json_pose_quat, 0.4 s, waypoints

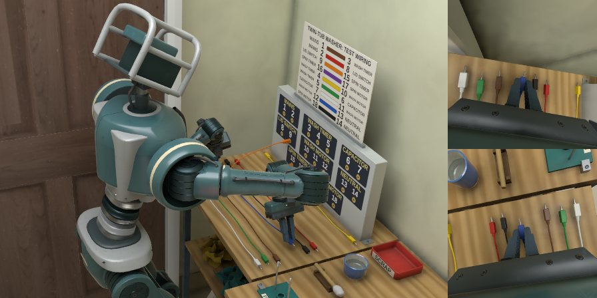R 414 -209 46, 1 -41 -91, -100 4 -4, 11. L 449 318 46, 33 44 -83, 94 -22 26, 11. Base. Camera -505 -1315 1149, 45 74 -49, 87 -49 5
{"right": {"position": [0.414, -0.209, 0.046], "rotation": [0.138, 0.673, -0.709, 0.156], "gripper": 0.011}, "left": {"position": [0.449, 0.318, 0.046], "rotation": [0.061, -0.727, -0.623, -0.282], "gripper": 0.011}, "base": [0.000, 0.000, 0.000]}

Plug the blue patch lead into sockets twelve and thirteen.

{"right": {"position": [0.414, -0.198, 0.097], "rotation": [0.082, 0.732, -0.644, 0.206], "gripper": 0.000}, "left": {"position": [0.463, 0.286, 0.102], "rotation": [0.021, -0.776, -0.562, -0.284], "gripper": 0.000}}
